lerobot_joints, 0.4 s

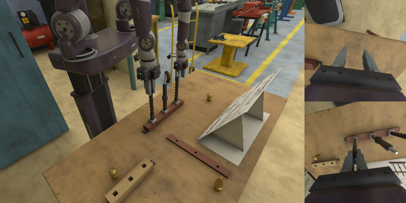R joints -22 15 45 113 -2 7 43, 309 -91 217, 1 0 -100, 33 94 0, 14. L joints 30 50 42 88 -22 -1 -27, 330 342 67, 0 -1 -100, 33 94 -1, 48. Torso joints 879. Base. Camera 588 -657 629, -35 72 -60, 92 40 -5
{"right_j1.pos": -21.7, "right_j2.pos": 14.9, "right_j3.pos": 45.1, "right_j4.pos": 112.9, "right_j5.pos": -2.3, "right_j6.pos": 6.5, "right_j7.pos": 43.4, "right_grip.pos": 14, "left_j1.pos": 29.7, "left_j2.pos": 50.2, "left_j3.pos": 42.4, "left_j4.pos": 88.3, "left_j5.pos": -22.1, "left_j6.pos": -0.7, "left_j7.pos": -27.2, "left_grip.pos": 51, "t1.pos": 879.0, "forward.pos": 0.0, "left.pos": 0.0, "turn_left.pos": 0.0}

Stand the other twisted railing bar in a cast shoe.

{"right_j1.pos": -21.7, "right_j2.pos": 16.4, "right_j3.pos": 46.0, "right_j4.pos": 111.8, "right_j5.pos": -2.8, "right_j6.pos": 5.3, "right_j7.pos": 43.8, "right_grip.pos": 0, "left_j1.pos": 29.7, "left_j2.pos": 50.2, "left_j3.pos": 42.4, "left_j4.pos": 88.3, "left_j5.pos": -22.1, "left_j6.pos": -0.8, "left_j7.pos": -27.2, "left_grip.pos": 51, "t1.pos": 879.1, "forward.pos": 0.0, "left.pos": 0.2, "turn_left.pos": 0.0}
